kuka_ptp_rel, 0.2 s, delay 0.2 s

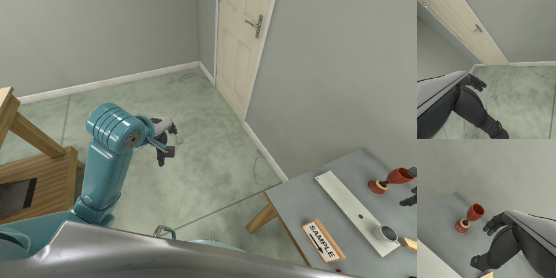R joints -5 42 21 98 17 -76 47, 374 -599 150, 0 0 -100, 55 -83 1, 61, tips 15 9 124, 24 84 125, 7 84 126. L joints 15 15 -19 143 5 -115 26, 368 180 268, 0 0 -100, -100 0 0, 96, tips 15 12 123, 21 -106 124, 4 -106 125. Torso joints 426. Base. Camera 107 12 675, 60 10 -80, 16 -99 0

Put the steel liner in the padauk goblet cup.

R: PTP_REL {A1 -6.10, A2 -4.15, A3 1.58, A4 2.93, A5 -2.27, A6 3.59, A7 0.70}
R: GRIP(61.0)
